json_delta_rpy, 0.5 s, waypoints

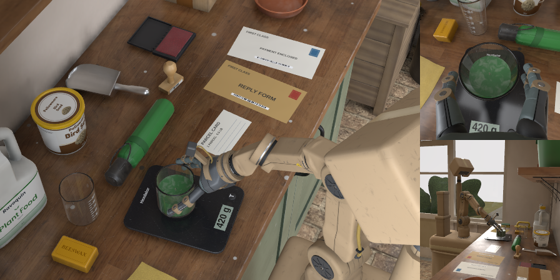R 404 -23 85, 73 22 -64, 29 -96 0, 106, tips 0 -61 122, 10 60 123, -10 60 123. Camera -20 675 1245, 28 -56 -78, -90 -44 -1

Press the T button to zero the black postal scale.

{"arm": {"position": {"x": -71.7, "y": -13.2, "z": -1.7}, "rotation": {"roll": 1.9, "pitch": 2.7, "yaw": 7.2}, "thumb": {"thumb_x": 0.0, "thumb_y": 0.1, "thumb_z": 0.1}, "index": {"index_x": 0.0, "index_y": -0.4, "index_z": 0.0}, "middle": {"middle_x": 0.0, "middle_y": -0.7, "middle_z": 0.0}}}
